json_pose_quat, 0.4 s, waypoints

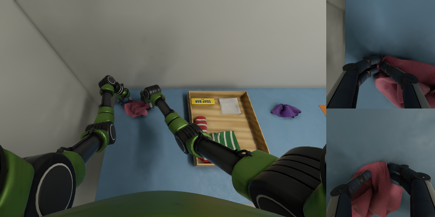R 613 107 17, 0 0 -100, -72 -69 0, 41, tips 0 -29 145, 12 29 147, -12 29 147. L 631 276 14, 0 8 -100, 13 -99 -8, 0, tips 0 5 143, 12 -9 145, -12 -8 145. Base. Head 0 60. Camera 99 1 866, 49 0 -87, 0 -100 0
{"right": {"position": [0.613, 0.107, 0.017], "rotation": [0.002, 0.920, -0.392, 0.001], "gripper": 0.041, "thumb": [0.000, -0.029, 0.145], "index": [0.012, 0.029, 0.147], "middle": [-0.012, 0.029, 0.147]}, "left": {"position": [0.631, 0.276, 0.014], "rotation": [0.042, -0.997, -0.065, -0.002], "gripper": 0.000, "thumb": [0.000, 0.005, 0.143], "index": [0.012, -0.009, 0.145], "middle": [-0.012, -0.008, 0.145]}, "base": [0.000, 0.000, 0.000], "head": [-0.001, 1.052]}

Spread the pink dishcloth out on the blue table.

{"right": {"position": [0.614, 0.108, 0.014], "rotation": [0.005, 0.920, -0.391, -0.001], "gripper": 0.015, "thumb": [0.000, -0.012, 0.141], "index": [0.012, 0.015, 0.143], "middle": [-0.012, 0.016, 0.143]}, "left": {"position": [0.630, 0.275, 0.010], "rotation": [0.041, -0.997, -0.065, 0.003], "thumb": [0.000, 0.003, 0.141], "index": [0.012, -0.004, 0.144], "middle": [-0.012, -0.004, 0.143]}, "head": [-0.002, 1.051]}
